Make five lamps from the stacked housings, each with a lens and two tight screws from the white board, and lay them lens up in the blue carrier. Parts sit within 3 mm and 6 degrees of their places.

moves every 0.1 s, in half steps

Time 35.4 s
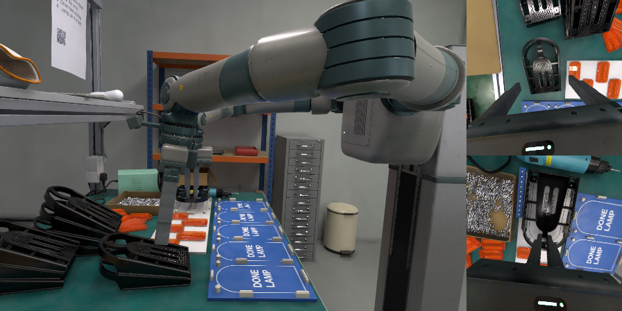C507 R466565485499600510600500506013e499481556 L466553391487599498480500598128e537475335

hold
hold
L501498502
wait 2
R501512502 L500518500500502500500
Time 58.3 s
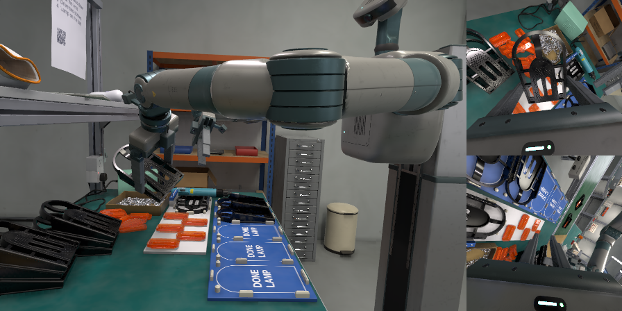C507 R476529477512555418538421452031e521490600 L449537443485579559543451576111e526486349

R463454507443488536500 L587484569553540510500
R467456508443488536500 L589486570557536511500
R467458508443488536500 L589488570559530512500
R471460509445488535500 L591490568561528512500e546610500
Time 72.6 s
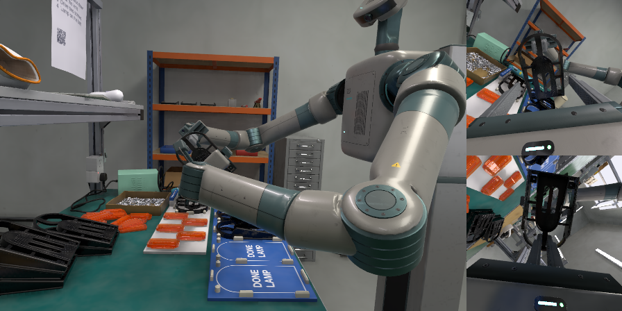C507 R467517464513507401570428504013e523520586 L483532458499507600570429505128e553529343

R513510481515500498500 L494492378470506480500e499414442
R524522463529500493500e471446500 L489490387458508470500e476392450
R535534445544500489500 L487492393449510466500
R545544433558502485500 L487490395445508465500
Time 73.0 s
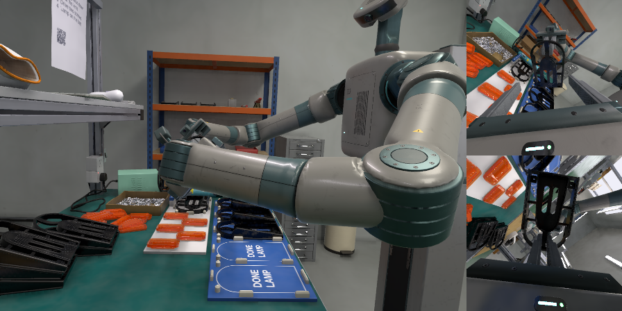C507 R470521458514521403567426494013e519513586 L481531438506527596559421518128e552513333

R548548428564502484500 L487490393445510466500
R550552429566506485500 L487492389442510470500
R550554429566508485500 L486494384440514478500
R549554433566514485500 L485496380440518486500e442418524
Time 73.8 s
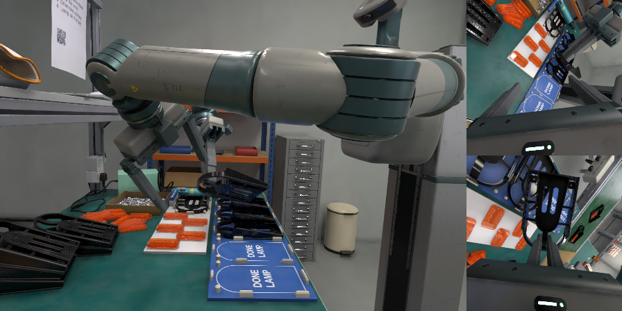C507 R486540433513580442546443432013e498469553 L475531397527579555554440559128e538485336

R539556446558536491500 L480508399454538531500
R539556448558538493500 L478508405456540534500
R538554450557538495500 L477508407457540536500
R540556451557538495500 L476504411459540537500e514472485
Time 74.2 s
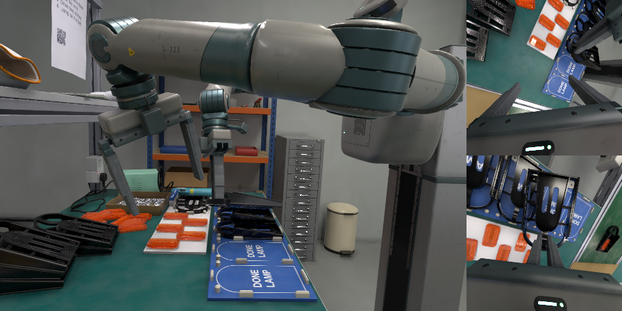C507 R493551424508595471526470408013e498458523 L470532380519594527577468556128e538479335

R540554451555538494500 L476502411462538535500e524478480
R536554458547532496500 L480498422464532532500e524480480
R526554472532522498500 L484496438471526523500
R516548486516512500500 L490498462481518516500
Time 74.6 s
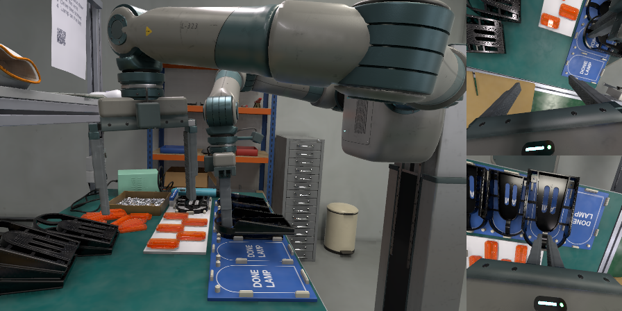C507 R499561416509600498507498400013e505460495 L467533365504600504590495543128e543475331

R507528498 L494500484
L499502496
L502502501498500501500
hold
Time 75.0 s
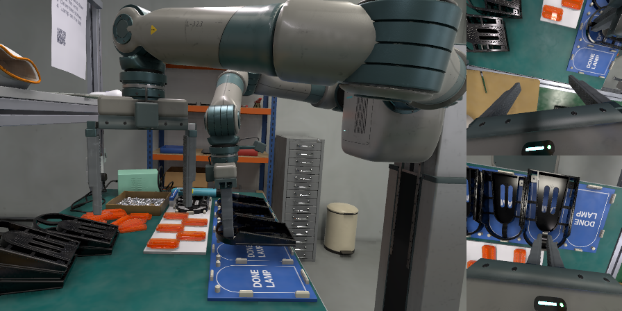C507 R499565415508600501505500400013e506462492 L466533363501600500592500539128e544475330

hold
hold
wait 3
R501498504 L501496504
hold
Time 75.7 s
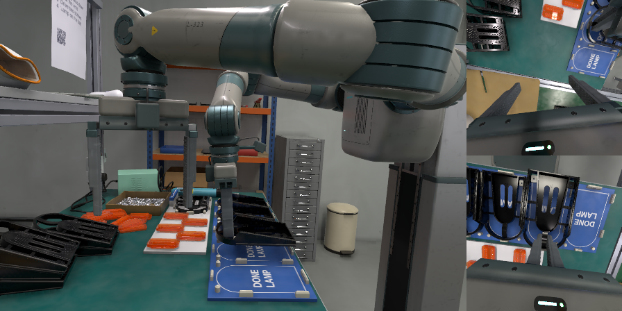C507 R499565415508600501505500400013e506462492 L466534363500600500592500539128e544475330

hold
R501496502
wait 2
R503512503
R503526503501498498500
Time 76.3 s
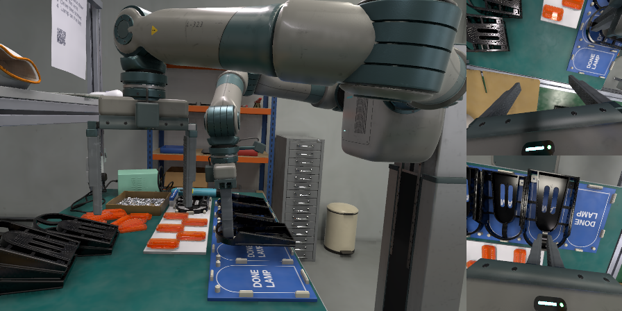C507 R499566415509600501505500400013e506463492 L465533363500600500592500539128e543475330

R503538503
R501540502e499548498 Le495500503
R501536502e498548501
R501528502e498548506
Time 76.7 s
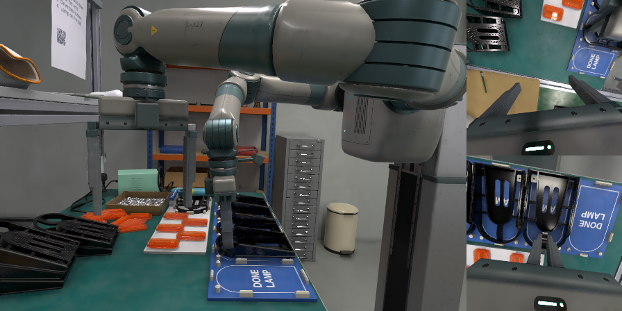C507 R499573415509600501506501400013e506469492 L465534363500600500592500539128e543475330

R501516502e500530500
hold
hold
hold
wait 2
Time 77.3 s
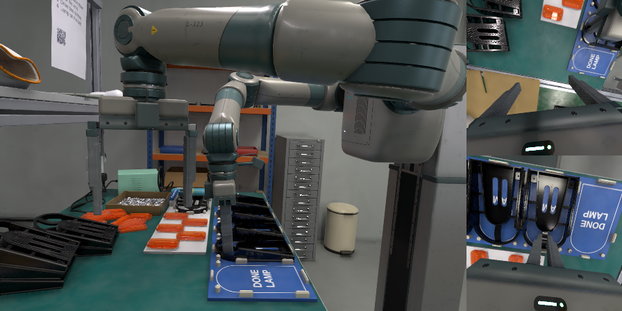C507 R499574415509600501506500400013e506472492 L465533363500600500592500539128e543475330

R502498501498500499518 L503498503500500500460
L504498501500500500460
L502498501500500500470
L501496502
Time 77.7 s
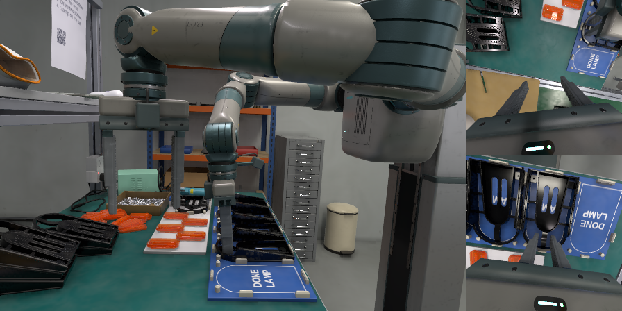C507 R499574415509600500506500400031e505473492 L466534363500600500592500539087e544475330

R501486502 L501496502
R501464502
R499432512500494500500
R497404528499482498500
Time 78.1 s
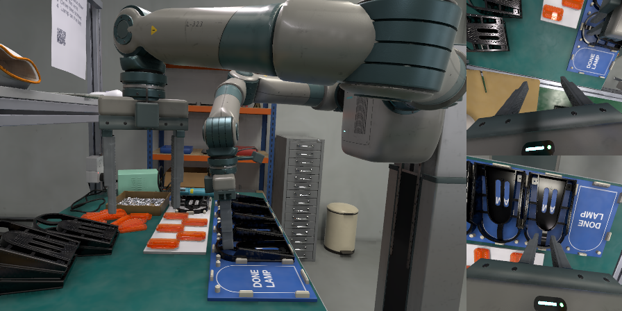C507 R499570416509600500506500400031e505469493 L465533363500600500592500539087e543475330

R489406557496460493500 L503500513
R480436590491434487500 L499504535500504500500
R475472617488416484500 L496510567500506500500
R471492631486406484500 L491516601500510500500
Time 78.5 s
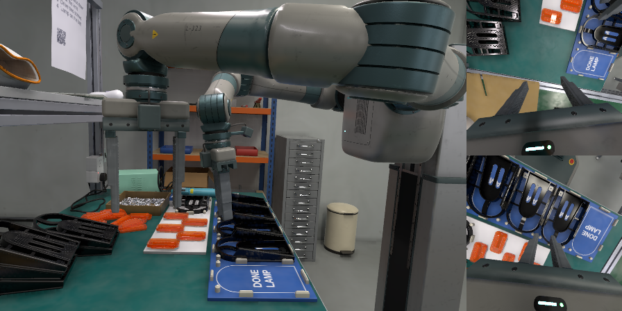C507 R496557428515599500539494408031e500463509 L465534368500600500593500538087e542476332

R470498635484404483500 L490522628500512500500
R470500633482402483500 L491524642500514500500
R470500633478404482500 L491526649500514500500e434518569
R470502633476404481500 L490524651500514500500e432516577
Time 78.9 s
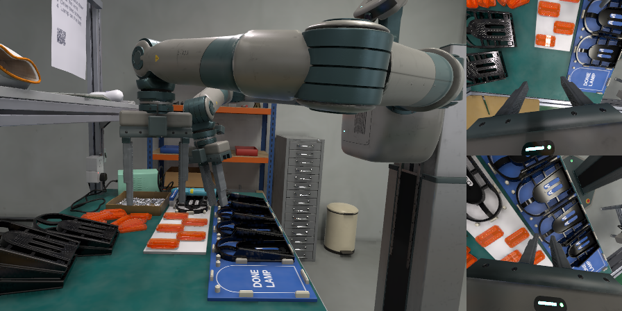C507 R490557451524597500581480445031e497469530 L463539391501600500595500531087e532479341

R470500633474404483500 L490526651500514500500e432516583
R472502633474404483500 L490526651502514501500e432518589
R470500633469406483500 L489526648502514501500
R471500631467408483500 L489526648502514501500
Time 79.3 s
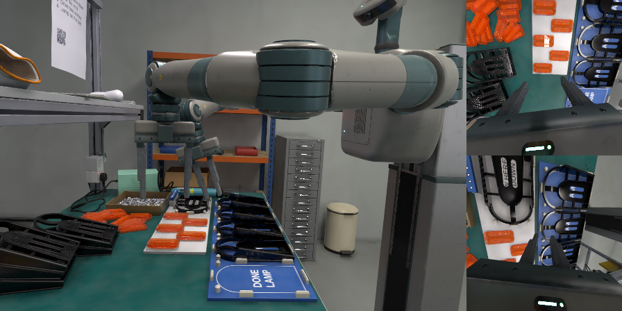C507 R485558474534594501594466502031e498474549 L461544417501600500597499522087e520481356

R470500633465408482500 L488526650499514502500
R470500633463408482500 L489526650499514502500
R470500633461408483500 L490526651499514502500
R471498631459410483500e516520556 L491526649502514501500e456514625
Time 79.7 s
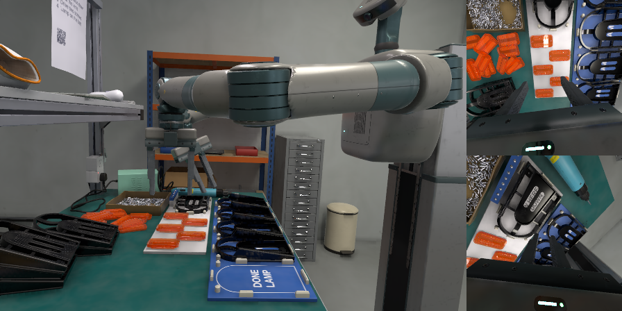C507 R479558497543590502573464558031e501479563 L459549443501600499599500514087e510485375

R471500631457412482500e518520548 L491532642502514501500
R471498631453412481500e516520540 L490544628502514501500
R471500629451414483500e514522533 L495556596
R470500627453416483500e509520519 L498558555499506502500
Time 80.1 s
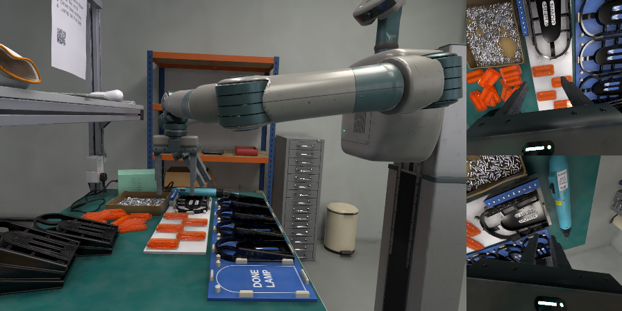C507 R474558520552586501530481594031e504483572 L457556465501600500600499506087e505488395

R473508607460430485500e504522501 L499548520
R481522571473450491500e496526484 L501532502
R492528537485472494500e495522480 L502516499
R500524515494486498500
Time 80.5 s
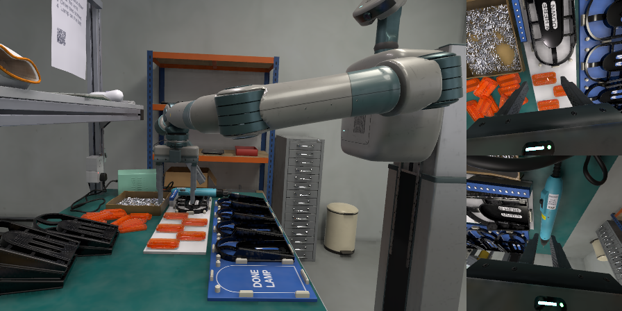C507 R470561535557582503496500600031e505486573 L457563468500600499600500505087e505492399

R503512505
R504504499
hold
hold
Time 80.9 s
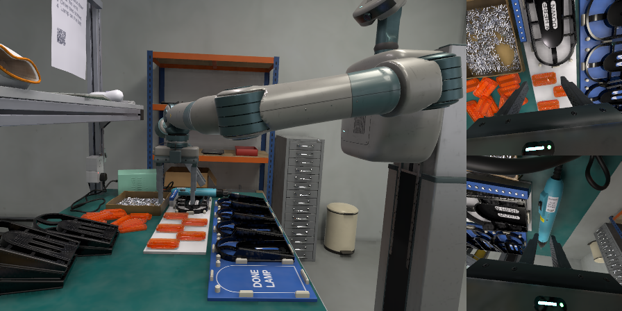C507 R470563536557582503494500600031e505487573 L457563468500600499600500505087e505492399

hold
hold
L501498496
R503496495 L502498494
L502498492
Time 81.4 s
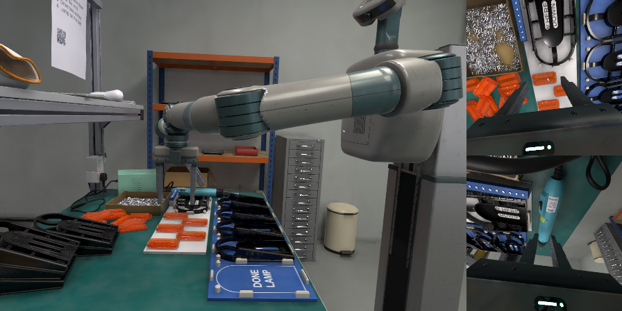C507 R470563536557582503494500600031e505487573 L457563468500600499600500505087e505492398

hold
hold
hold
R510510501500500500524 L502514499502500501500
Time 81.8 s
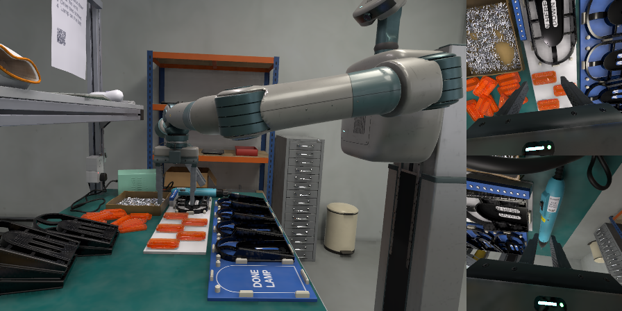C507 R470563535557582503494500600033e505487573 L457563467500600499600500505087e505492398

R518524503501502498500 L502528499
R524534504 L503538497
R524536502 L502538499
R525532500 L502536499
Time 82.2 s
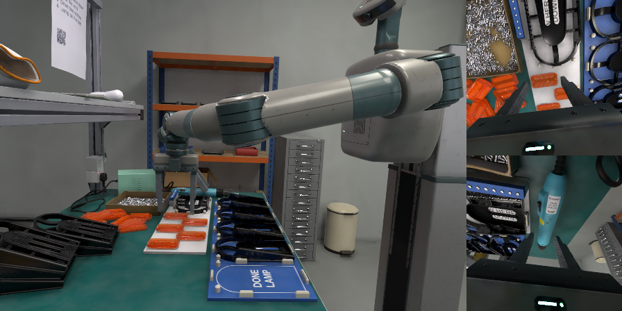C507 R474569536558582503495500600055e506490575 L457570467500600500600500505087e506495398

R525528500 L502530499
R523526500 L502518499
R521524499 L502508499
R515516500
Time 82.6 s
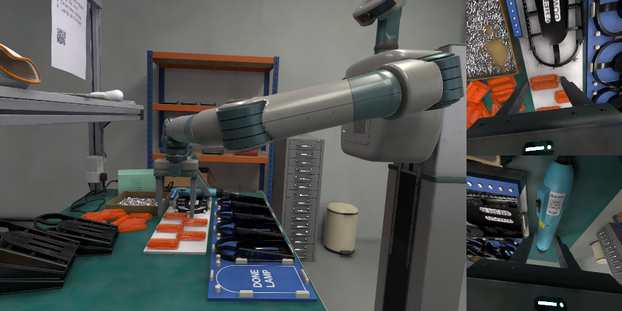C507 R477574536558582503495500600055e508492577 L457573467500600500600500505087e507498398

hold
L502498499
hold
hold
R502496499500500500460 L502498499500500500486
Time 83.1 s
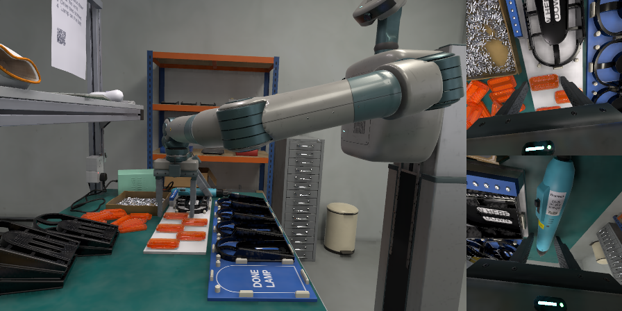C507 R478575536558582503495500600055e508493578 L457573467500600500600500505084e507498398

R502496499500500500460
R502496499500500500460
R502498499500500500490
R501486498500500500490 L502486499500500500496
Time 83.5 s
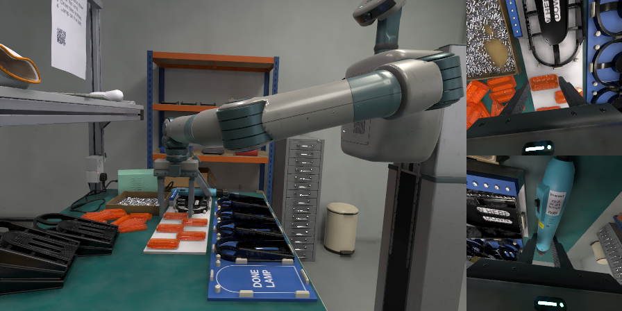C507 R478575536558582503495500600036e508493578 L457573467500600500600500505076e507498398

R501468498499500502490 L502464499
R492442498499498512500 L504440507500490500500
R478424498494494529500 L508428523500474500500
R463414498490492545500 L511436542500454500500e488468536
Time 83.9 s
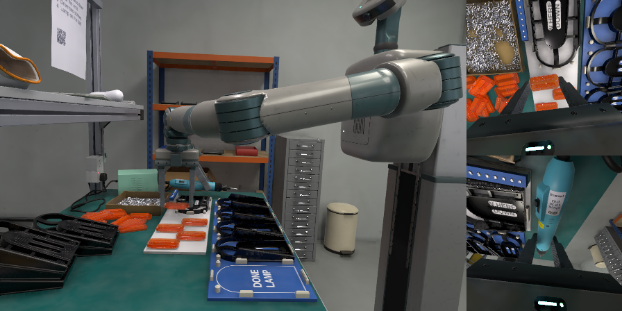C507 R475566536549587503493501600036e509488582 L457564470500600500599500514076e506494398

R456418501485490554500 L514460557500438500500
R458424501484490558500 L515486566500428500500
R462432502484490560500 L514498570500424500500
R468432504485490562500 L516500573500422500500
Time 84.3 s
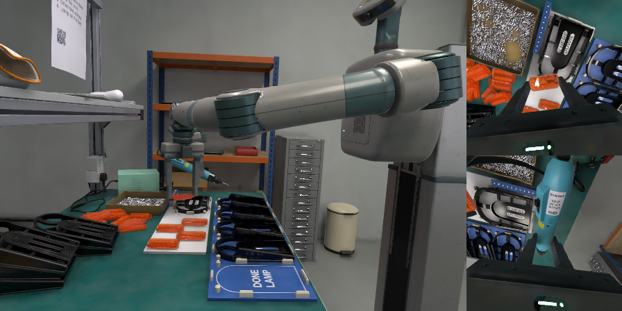C507 R468554537517599497485506599036e516478596 L459561481501600500584500554076e504493407

R474434505485490562500 L516498573501420502500
R479436507485490562500 L516498573501420502500
R483440508483488562500 L516500571501422502500
R487444509483488562500 L516500571502422501500e503508573
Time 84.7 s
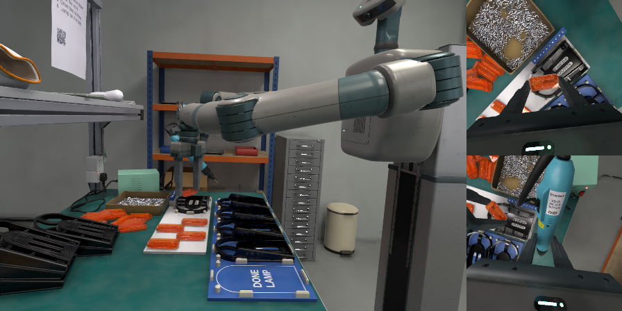C507 R464544539480597488477507597036e529475611 L462561494500600500550500587076e505495419

R492450512483488562500 L516500573500422500500e507502574
R498454514485490562500 L516500571500424500500
R500458515485490562500 L515502566500426500500
R504464516486488560500 L513510551501442502500
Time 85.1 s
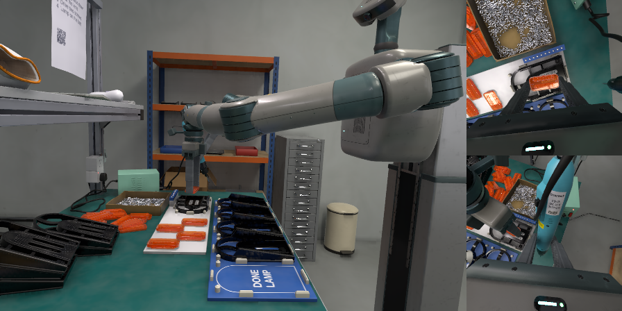C507 R463537542447582478469505595036e545477624 L464562507500600500506500600076e506495431

R506470516486488560500 L508526531501462502500
R506476516486490552500 L505532514
R507482512489492542500 L503526503
R506488508493494527500 L502514499
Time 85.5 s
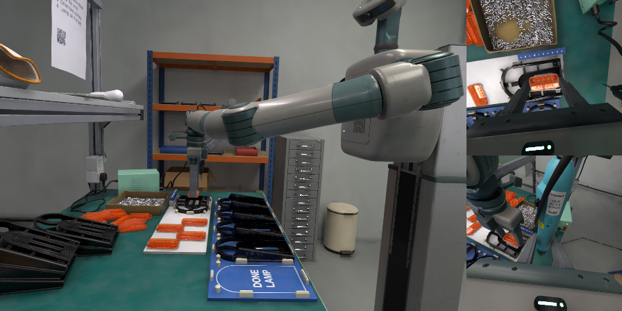C507 R463534544427561469462501593036e561481632 L465567510499600500495500600076e508499435

R506492502498496516500 L503506497500500500500
hold
hold
hold
hold
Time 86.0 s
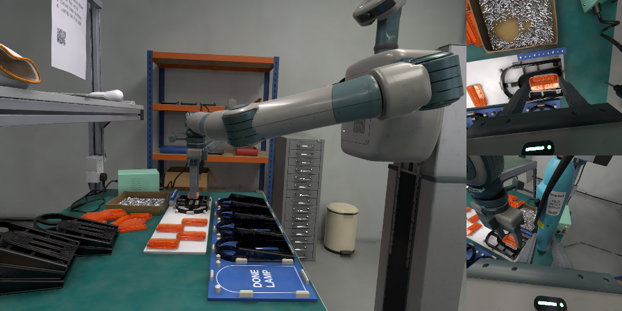C507 R463534545425558468461500592036e564482634 L465568509500600500495500600076e508499435

L505508497
L505520497
L505528497500498500500
L503526497
